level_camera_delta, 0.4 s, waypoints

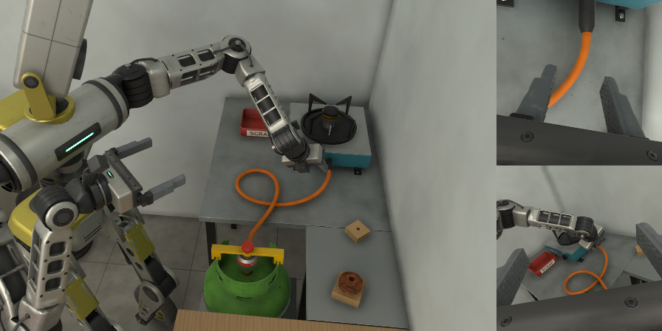R -162 587 637, 77 7 64, 63 10 -77, 110. L 213 913 966, 50 80 33, 86 -41 -31, 46. Base. Camera 1017, 1 68 73, 100 -1 0

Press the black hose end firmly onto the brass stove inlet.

R499501500 L530510550499473486500 B500500500
